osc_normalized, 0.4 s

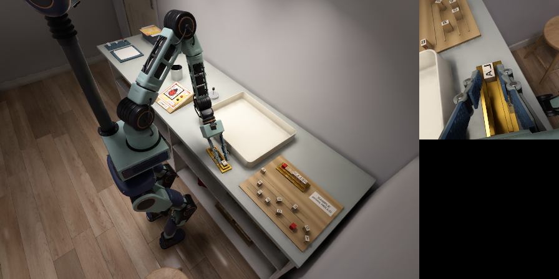R 324 -193 851, -5 -72 -69, -100 7 0, 30. Base. Camera -96 -673 1714, 38 54 -75, 83 -55 3

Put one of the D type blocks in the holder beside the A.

[0.044, -0.160, 0.223, 0.000, 0.001, -0.079, 0.56, 0.000, 0.000, 0.000]
